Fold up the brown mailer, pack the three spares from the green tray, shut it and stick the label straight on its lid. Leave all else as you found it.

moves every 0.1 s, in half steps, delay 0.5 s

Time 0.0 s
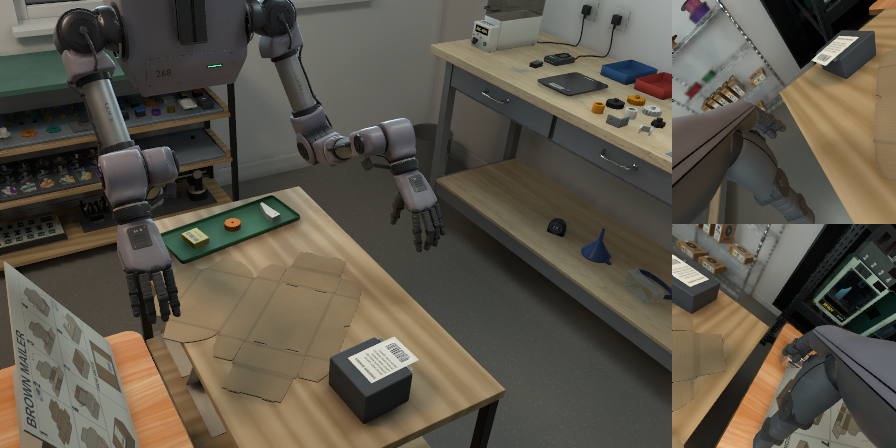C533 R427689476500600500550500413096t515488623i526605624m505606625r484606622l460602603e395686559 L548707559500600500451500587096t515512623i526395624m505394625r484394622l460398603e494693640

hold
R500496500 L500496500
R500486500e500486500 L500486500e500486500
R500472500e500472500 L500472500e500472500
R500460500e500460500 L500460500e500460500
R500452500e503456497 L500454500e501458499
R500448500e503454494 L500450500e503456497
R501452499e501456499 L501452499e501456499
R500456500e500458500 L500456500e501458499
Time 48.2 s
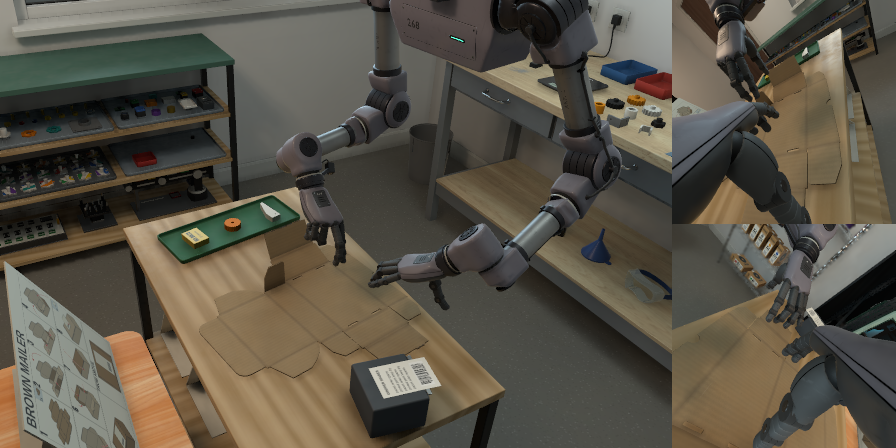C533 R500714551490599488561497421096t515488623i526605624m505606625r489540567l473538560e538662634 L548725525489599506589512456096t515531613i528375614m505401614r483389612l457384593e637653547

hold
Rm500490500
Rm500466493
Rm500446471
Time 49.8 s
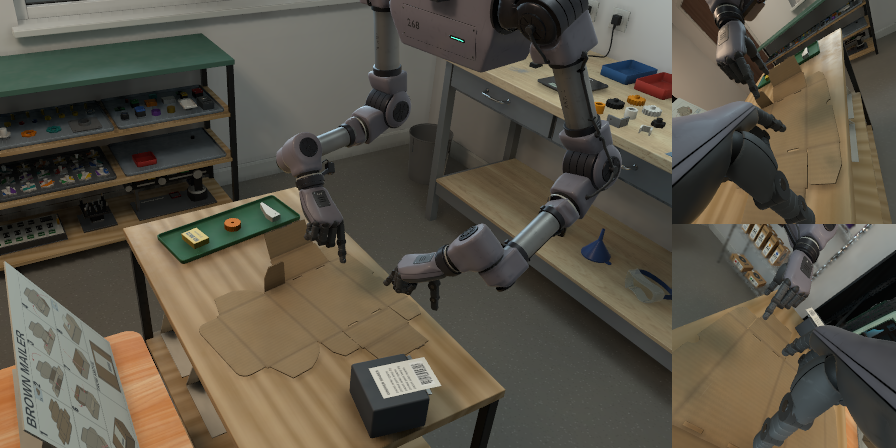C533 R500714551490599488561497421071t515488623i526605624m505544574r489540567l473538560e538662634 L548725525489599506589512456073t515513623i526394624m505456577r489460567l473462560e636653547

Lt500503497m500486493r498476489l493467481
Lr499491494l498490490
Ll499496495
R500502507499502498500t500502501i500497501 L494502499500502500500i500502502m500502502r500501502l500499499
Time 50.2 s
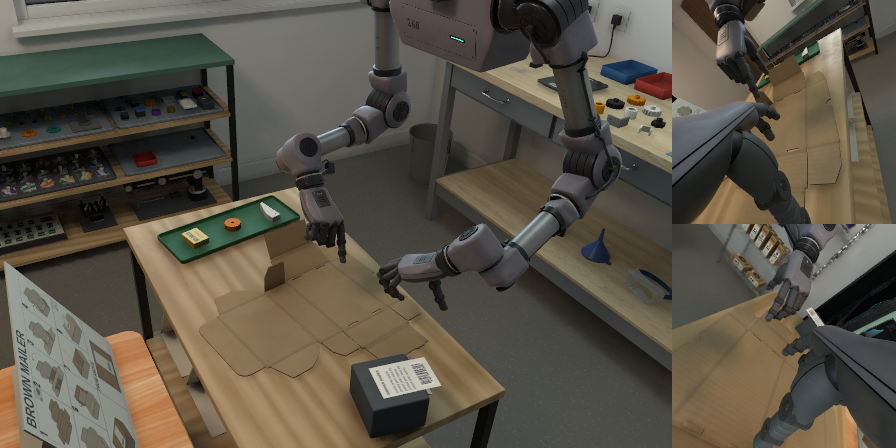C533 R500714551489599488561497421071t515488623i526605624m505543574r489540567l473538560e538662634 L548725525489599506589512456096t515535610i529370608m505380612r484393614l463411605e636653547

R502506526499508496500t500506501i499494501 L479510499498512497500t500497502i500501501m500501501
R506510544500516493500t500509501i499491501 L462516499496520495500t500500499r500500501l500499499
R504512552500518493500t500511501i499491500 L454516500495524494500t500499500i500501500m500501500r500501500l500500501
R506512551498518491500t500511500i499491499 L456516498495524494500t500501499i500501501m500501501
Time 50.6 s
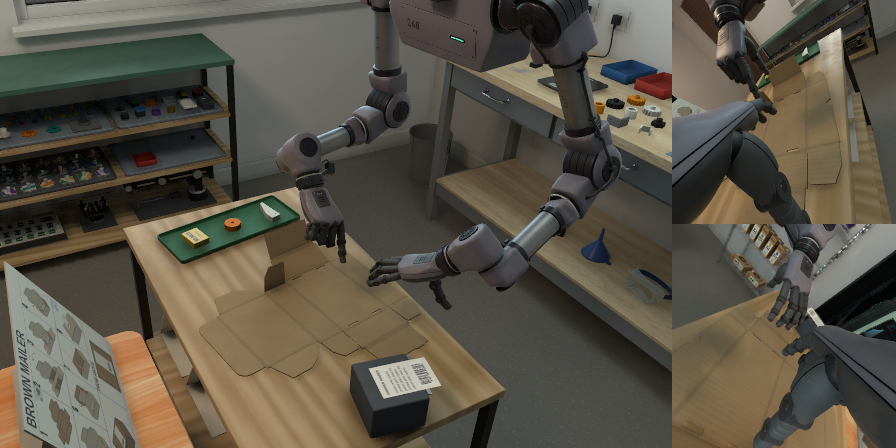C533 R500714551490599488561497421071t515488623i526605624m505543574r489540567l473538560e538662634 L548725525489599506589512456096t515537607i529368605m505367605r481368602l456377584e636653547

R508512550498518491500t500507500i499490494 L458518497495524494500
R506512551498518491500i499490490 L458518497495524494500i500501501
R503510550500518493500t500501496i499491487 L459520499495524494500
R506512551500518493500t500505492i500496493 L460528497495522494500
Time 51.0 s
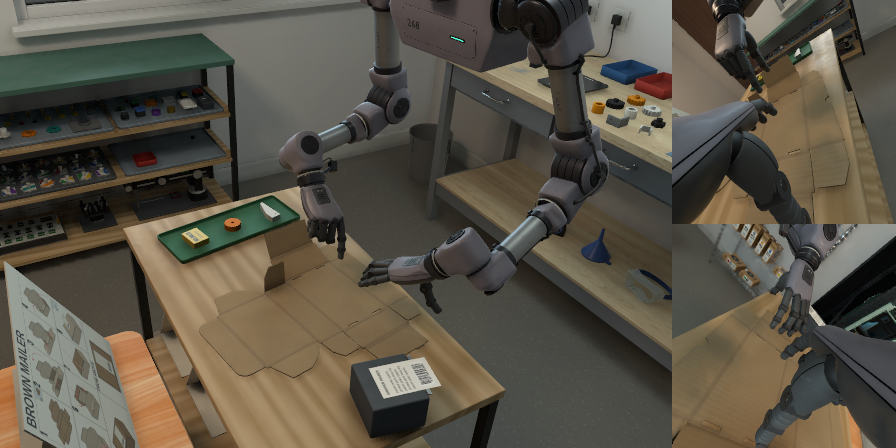C533 R501716559493599488553494415058t515496624i525595626m505543574r489540567l473538560e539661643 L541728525492600504583509445096t515536608i529370606m505368607r481369604l455376584e627658545

R508512550498518491500t500509488i500496494 L469544499496516495500
R506516551498518491500t500510487 L483556501498510497500
R501524547500514493500t500506500i499494497m500500499r500500499l500500499 L496548501
R497534542501512494500t500497503i500499500m500500501l500499500 L499536498
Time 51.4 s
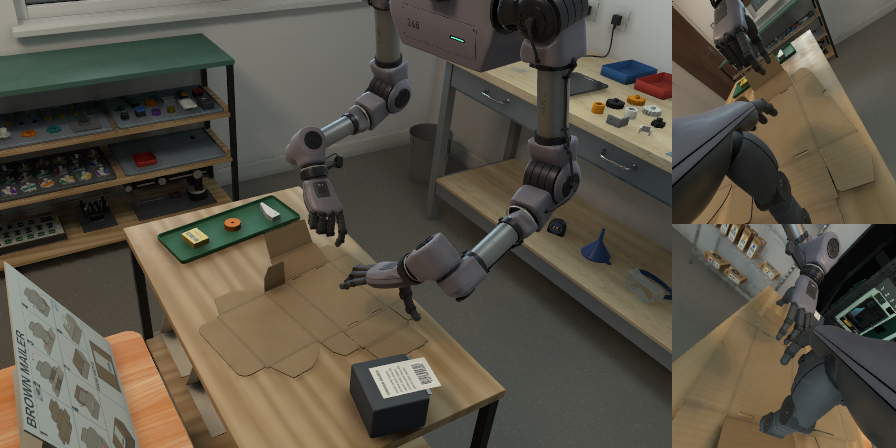C533 R502718570497599488541490409043t515504624i524581615m505543574r489540567l473538560e540658655 L533732524498600502572503431096t515537607i529371607m505369608r481370604l456377585e613661543

R489542531500508497500t500501496i500501500m500500501 L499526498
R484550522t501505496i500497499m500500499r500500499l500500499 L502524499
R484552515t501513496i499490497m500500497r500500497l500500498 L503524500t499497502m500501501
R486554511500500500500t500499498i500502501m500500499r500500501l500501500 Lt499491506i500504502m500503502
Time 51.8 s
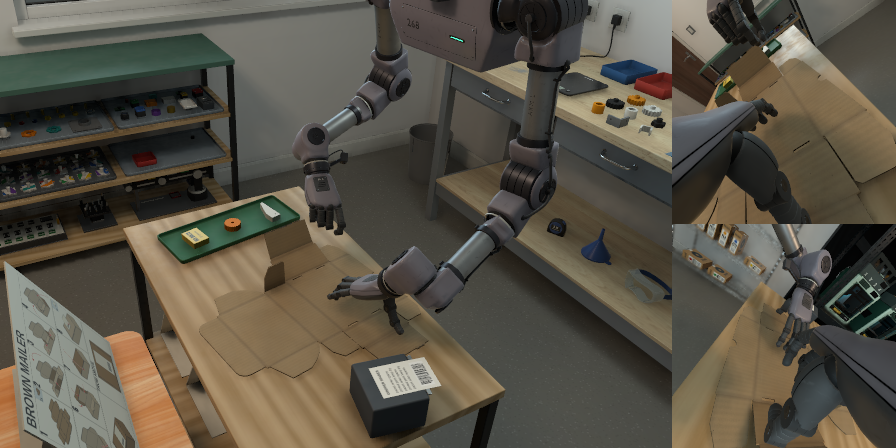C533 R503722580502599488529488405029t515515612i524576609m505543574r489540566l473538559e541654666 L528742524501600500566500425096t515537607i529371607m505369608r481370604l456377585e603662541

R490556507t499496498m500500501l500500501 Lt498485510i500508505m500506504
R495550504 Lt498480512i500510506m500507504
R500538503i500502500 Lt498479513i500510506
R500522503
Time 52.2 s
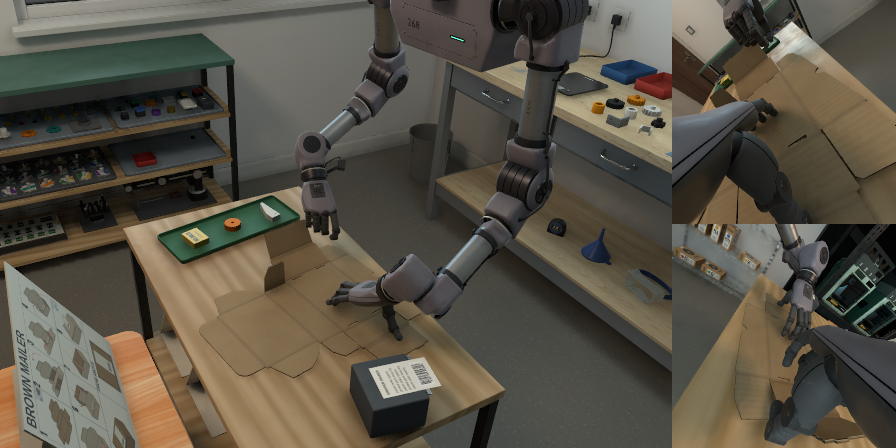C533 R501732585503599487525487404022t516520611i523571608m505544573r489540564l473537558e538654666 L528744524500600500566500425096t517538606i529370606m505366605r481370604l456377585e602662540

R498510501 Lt498482512i500510506m500507505
Lt498483511i500509506
Lt498484511i500508506m500506505
Li500508506
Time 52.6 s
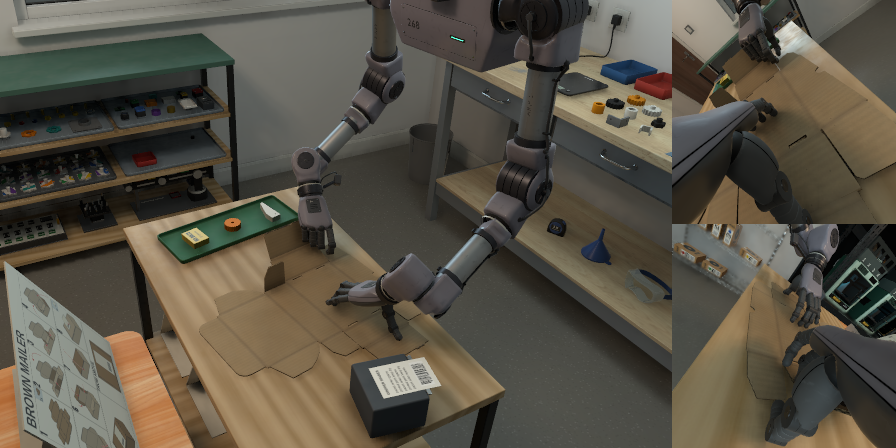C533 R500742586504599487525487404029t515516609i524577610m505543574r489540566l473537559e536657661 L528744524500600500566500425096t517537607i529371606m505367604r481370604l456377585e602662540

R503506500 Li500508505m500506504
R510504493t499499501 Li500508505
R513502485
R517502479t500499501
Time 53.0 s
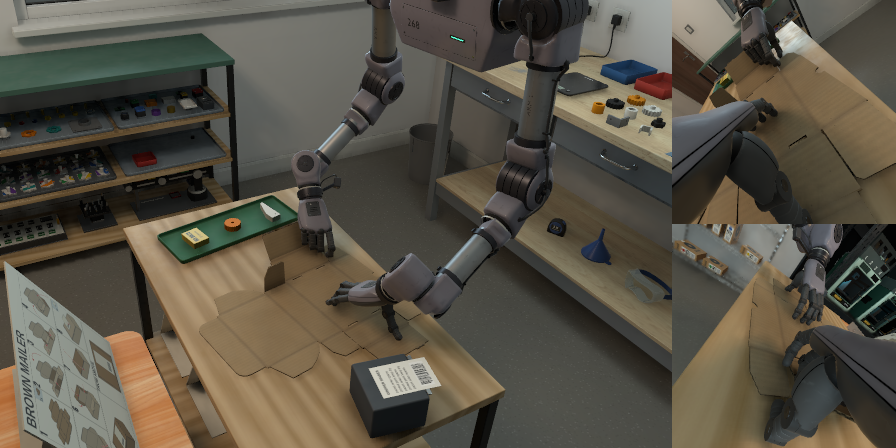C533 R499743586503599488525488404028t516517608i524577610m505544574r489540566l473537559e536657661 L528744524500600500566500425096t516538607i529371607m505367605r481370604l456377585e602662540

R517500482496500498500
R515494486489500496500t501501501
R511490492484500495500t502503500 Lt498482512i500508505m500506504
R510484493481502495500t504505499
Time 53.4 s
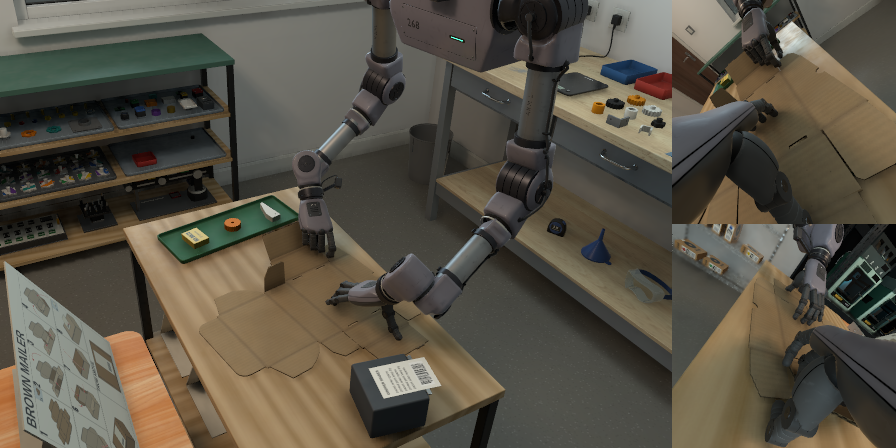C533 R501743585503599488525488404029t515516608i524577610m505544574r489540566l473537559e537657660 L527744524500600500566500425096t516538606i529371607m505367605r481370604l456377585e602662540

R510478490481502495500t505506498
R512470486t505508497
R515466481t505509496
R524466472504502499500t506509496
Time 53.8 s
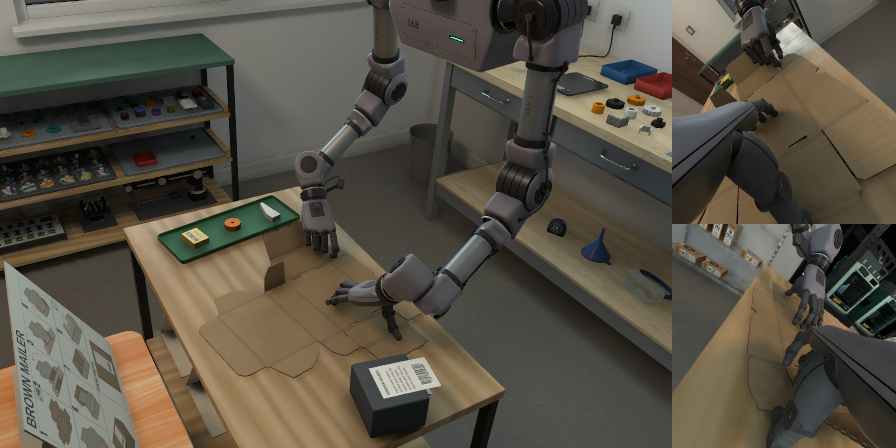C533 R502741583504599484526483405034t512511611i524577610m505544574r489540566l473537559e538657660 L527744524500600500566501425096t516538606i529372607m505368605r481370604l456377585e602662540

R531470461510502500500t506509496
R539484453514502502500t506507498
R543502447514502502500t505506498
R546510445
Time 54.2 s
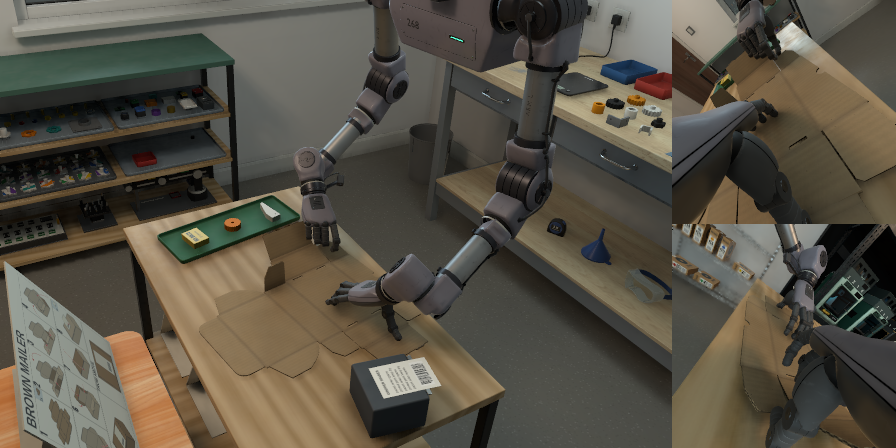C533 R503735582505597476525476406033t513512610i524577610m505544574r489540566l473537559e540656662 L527744524499600500566501425096t516538606i529372607m505368605r481370604l456377585e602662540

R538504454t500501500
R537518457500500500500t499499501 Lt499484511i500508505m500506504
R531530461
R522536473t498498501
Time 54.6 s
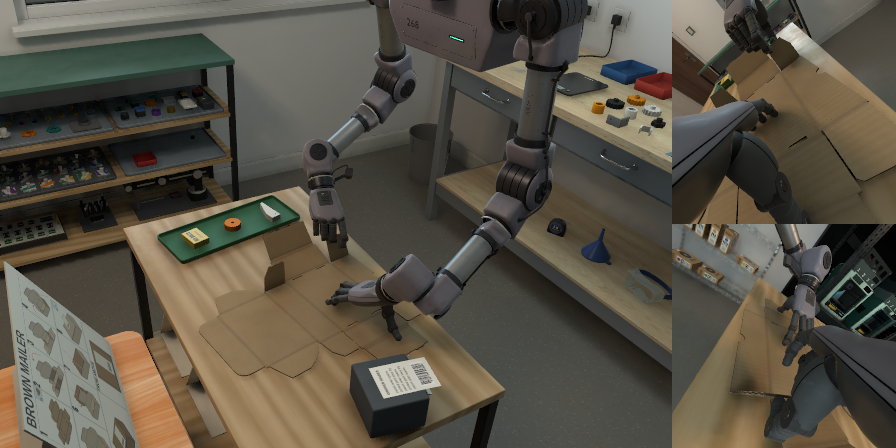C533 R508731576503599486525485404025t518520607i524577610m505544574r489540566l473537559e544656661 L527744524500600500566501425096t516538606i529372607m505367605r481370604l456377585e602662540

R515534483t498498501
R507522492t498498501
R498500501t499498501
R488472514t499498501
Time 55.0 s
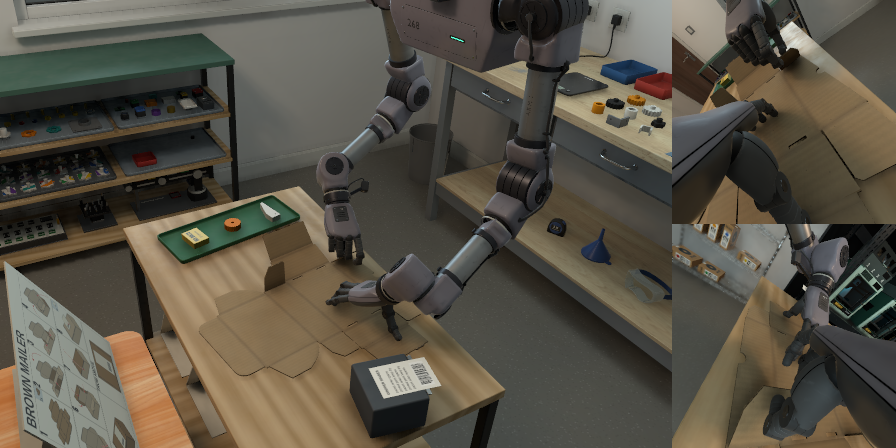C533 R517735565503599488525487404025t518519607i524577610m505544574r489540566l473537559e553657647 L528744524500600500566500425096t515538607i529371607m505367605r481370604l456377585e602662540

R479454529
R467448543t499499501
R459452552 Lt499485510i500507504
R447454566
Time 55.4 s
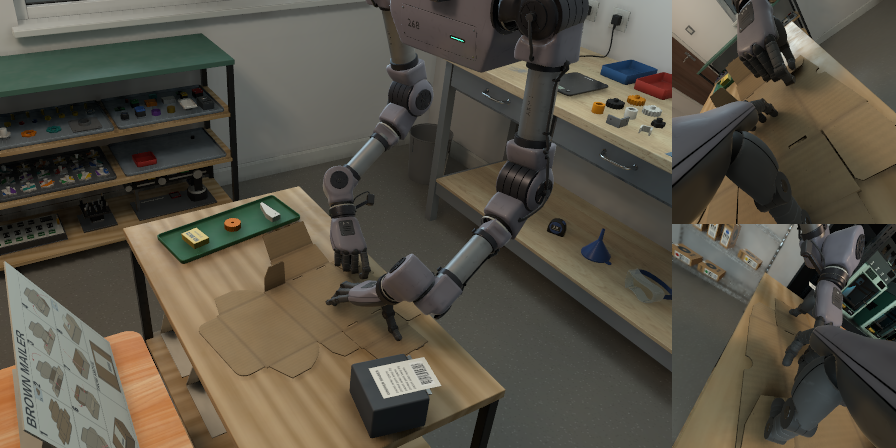C533 R519739562503599487525487404028t516517608i524577610m505544574r489540566l473537559e553658644 L528744524500600500566500425096t515538607i529371607m505367605r481370604l456377585e602662540

R448462564t500500499
R468480537
R490494513
Lt499483511i500508505
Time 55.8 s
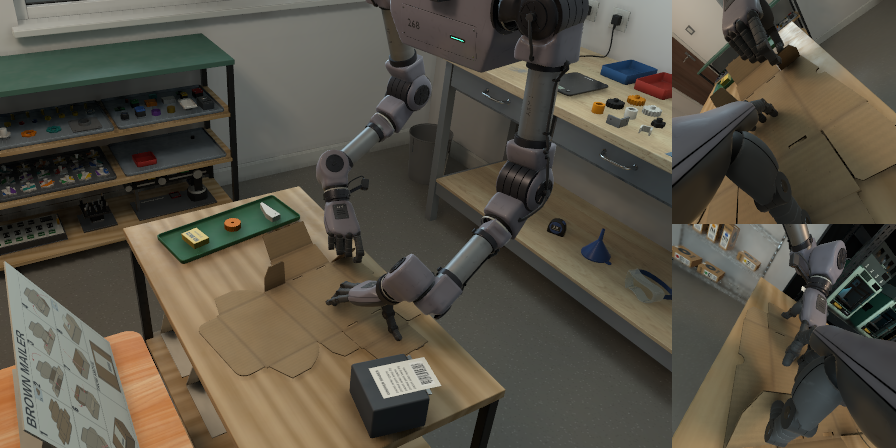C533 R513729570503599487525487404029t515515609i524577610m505544574r489540566l473537559e551656654 L528744524500600500566500425096t515538607i529371607m505367605r481370604l456377585e602662540

hold
R498500501
hold
R497498502 Lt499485511i500507505
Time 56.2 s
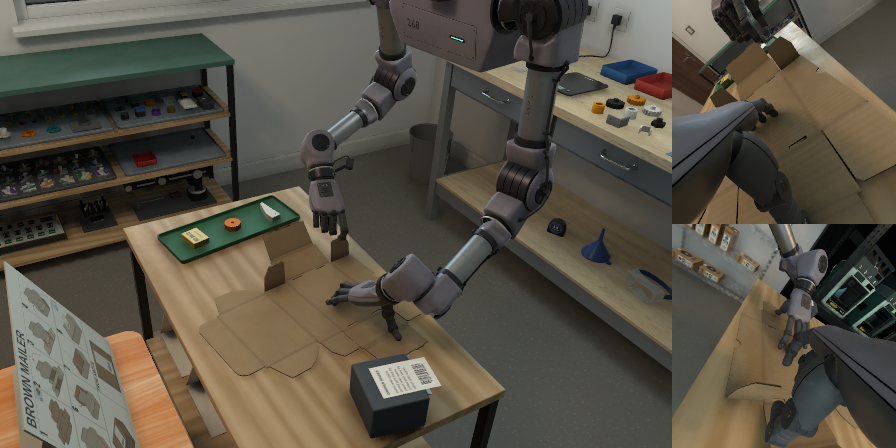C533 R506724578503599487525487404029t515516608i524577610m505544574r489540566l473537559e544655663 L528744524500600500566500425096t515538607i529372607m505367605r481370604l456377585e602662540

hold
hold
Lt499483512i500508505
Lt499482512i500508505
L504522502i500508505
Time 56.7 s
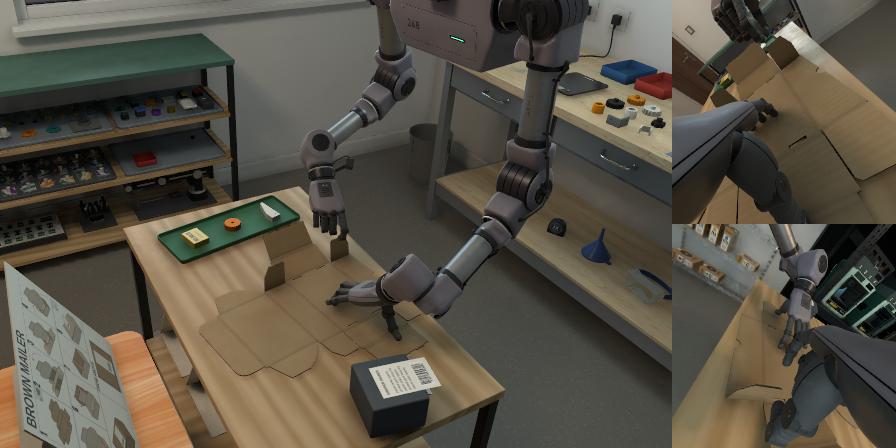C533 R506724578503599487525487404029t515516608i524577610m505544574r489540566l473537559e544655663 L528744524500600500566500425096t515538607i529372607m505367605r481370604l456377585e602662540

R500484480501496502500 L507498502t499485510i500507504m500505503r500499500
R500464450501490504500 L510464503500498500500t500492506i500502501m500503502r500498499l500499498
R495460431500482507500 L524442502504488502500t501502499i501495497m500498499r500497498l500498497
R488472431501474512500 L542436498505476506500t501509493i501492495m500496498
R484482437501470514500 L556448500506468508500
R482484441501470514500 L562460503509464508500
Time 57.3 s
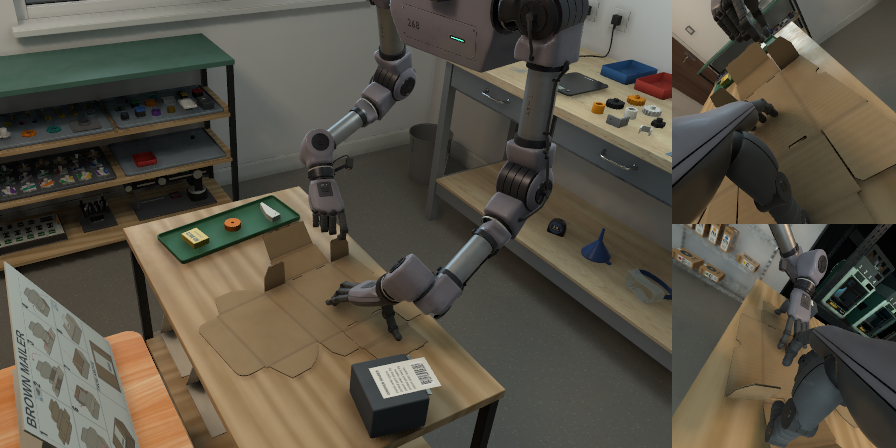C533 R506723577503599488526488404029t515516608i524577610m505544574r489540566l473537559e544655662 L528743524500600500566500425096t514534609i528374609m505370607r481370604l456377585e602662540

R481486442502470513500 L562468503510464510500
R481486442502470513500 L562470503508464511500
R488490458502480509500 L546478500505474506500
R495496484501492504500 L520490500502488503500
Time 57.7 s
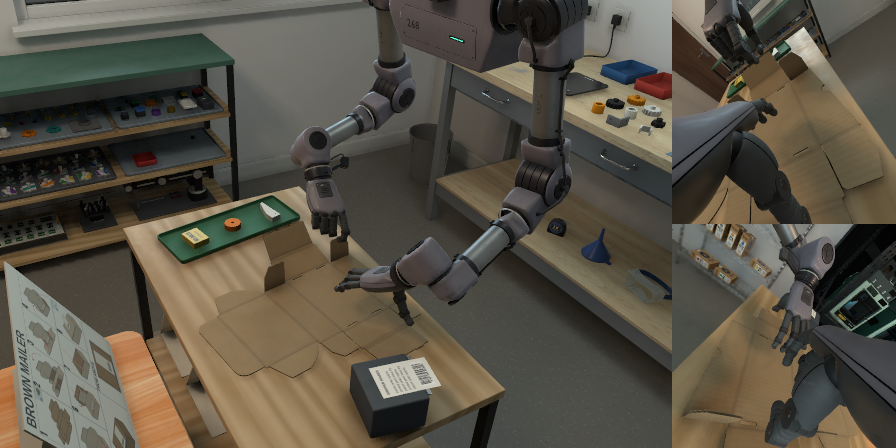C533 R504716563496599488543491410029t515516608i524577610m505544574r489540566l473537559e542660648 L535731524496600502577504436096t515536607i529369605m505368606r481367602l455375582e617660544

L501498502
hold
hold
hold
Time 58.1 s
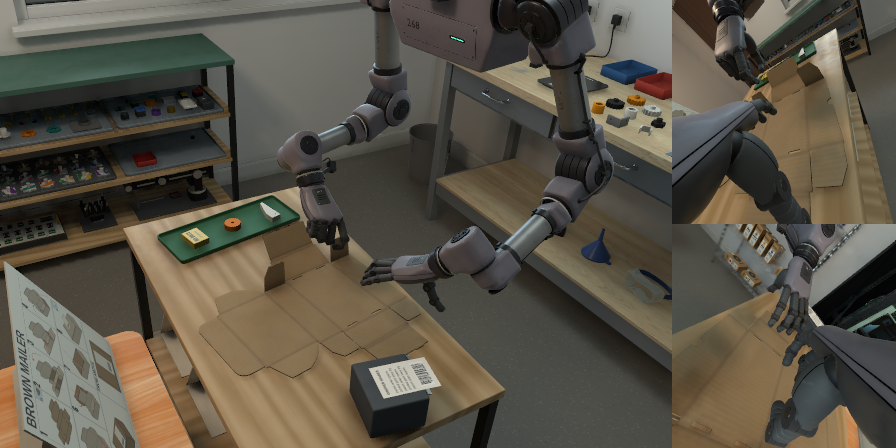C533 R500713551490599488560497420029t515516608i524577610m505544574r489540566l473537559e538662634 L547725524489599506589512456096t515537607i529368605m505367606r481367602l455375582e636654546

hold
R502502499
hold
hold
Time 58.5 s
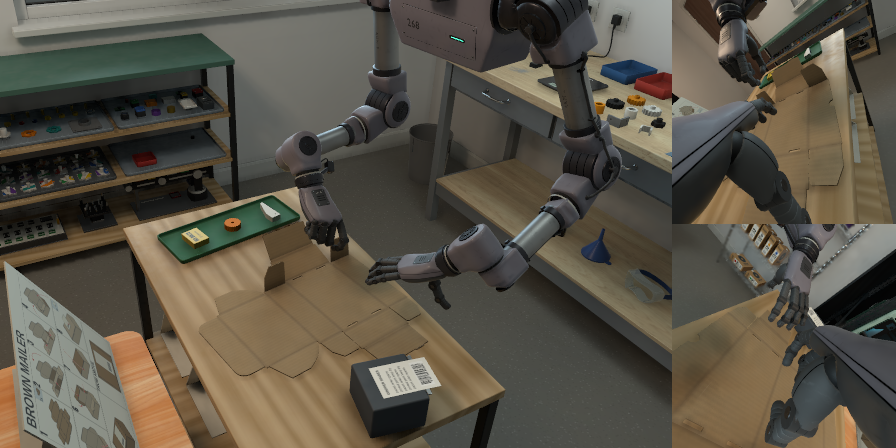C533 R500713551489599488561497421029t515516608i524577610m505544574r489540566l473537559e538662634 L547725525488599506589513457096t515537607i529368605m505367606r481367602l455375582e636653546

hold
Rt500500501i500501501
Rt500498505i500505507m500500507
Rt500490513i501514514m500505525
Rt500480514i502523513m500530544
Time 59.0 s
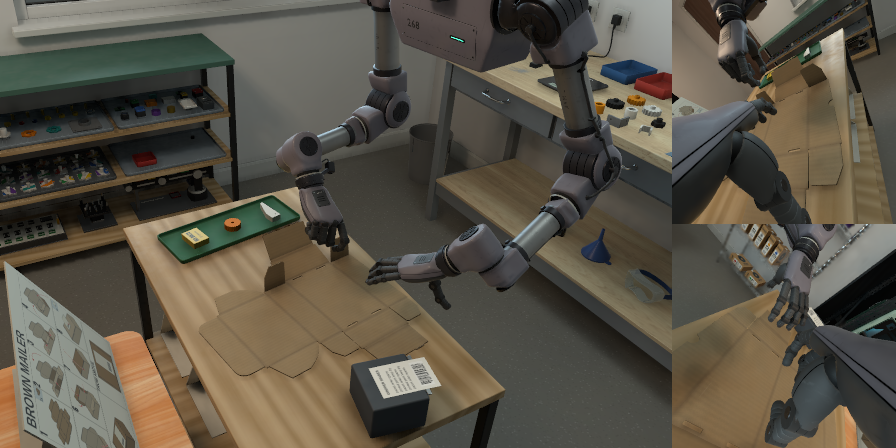C533 R500713551489599488561497421029t515516608i524577610m505544574r489540566l473537559e538662634 L547725525488599506589513457096t515537607i529368605m505367606r481367602l455375582e637653546

Rt500477509m500552541
Ri501512500m500551522
Rm500534505
Rt500497499m500516500
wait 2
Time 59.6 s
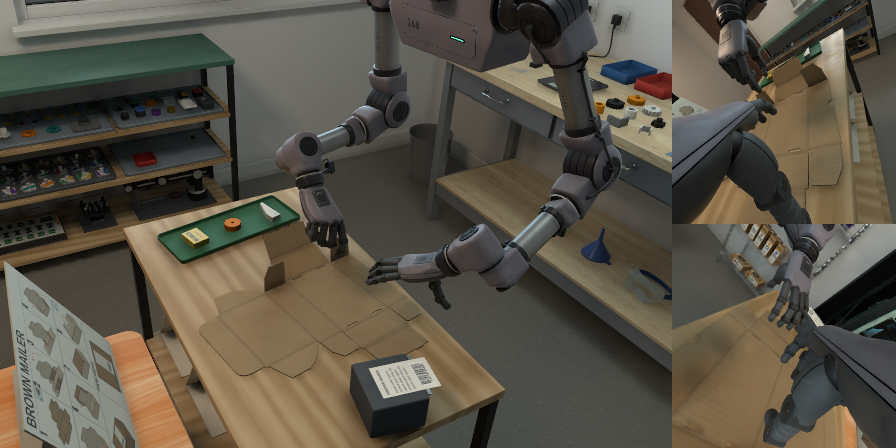C533 R500713551489599488561497421052t515505621i525594624m505550603r489540566l473537559e538662634 L547725525488599506589513457096t515537607i529368605m505367606r481367602l455375582e636653546

Lt500501500i500501501l500501502
Lt500497504i499506507m500513505r501507504
Lt500488510i498515514m500555506r504541512l503514513
Lt499481512i497523516m500579483r507579493l512556521
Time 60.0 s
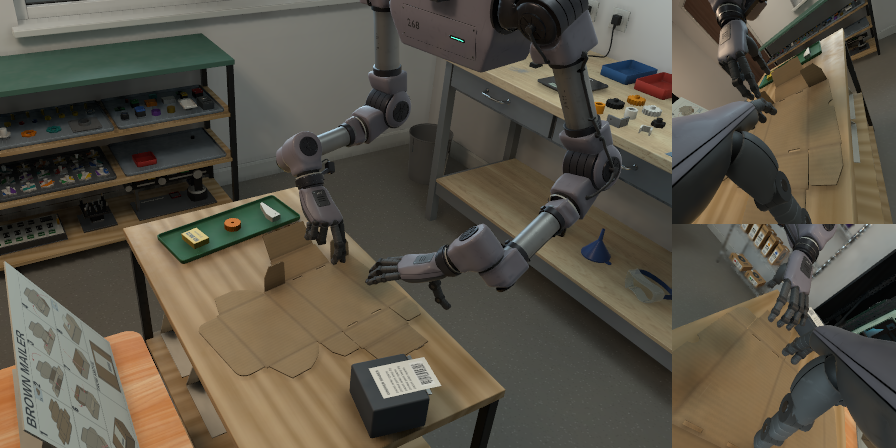C533 R500713551489599488561497421096t515489623i526606624m505605625r489540566l473537559e538662634 L547725525488599506589513457096t515537607i529368605m505367606r481367602l455375582e636653546

Lt500480511i498521512m500566467r506578464l517581493
Lm500533465r503545455l513565462
Lr501513474l505528459
hold
